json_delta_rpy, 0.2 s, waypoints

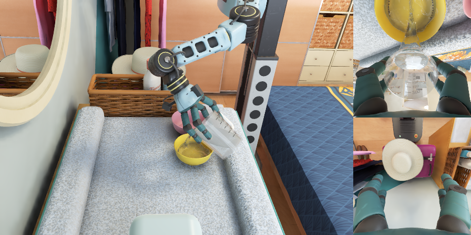R 408 63 1218, 0 0 -100, 0 100 0, 112, tips 19 -66 131, 19 66 131, -19 66 131, -19 -66 131. L 265 736 967, -60 35 -72, -50 -86 0, 72, tips 20 41 131, 19 -47 131, -19 -48 132, -19 43 131. Camera 425 1445 1491, -8 -82 -57, -100 6 5

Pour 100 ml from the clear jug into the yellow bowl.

{"right": {"position": {"x": -1.2, "y": -0.2, "z": 0.5}, "rotation": {"roll": 0.1, "pitch": -0.1, "yaw": 0.0}}, "left": {"position": {"x": -4.9, "y": 1.9, "z": 6.6}, "rotation": {"roll": -6.0, "pitch": -10.2, "yaw": 0.6}, "grip": 0.51, "thumb": {"thumb_x": -1.2, "thumb_y": -33.8, "thumb_z": -8.4}, "index": {"index_x": 4.0, "index_y": 52.0, "index_z": -14.0}, "middle": {"middle_x": 3.0, "middle_y": 55.0, "middle_z": -16.0}, "ring": {"ring_x": 3.0, "ring_y": -54.0, "ring_z": -20.0}}}
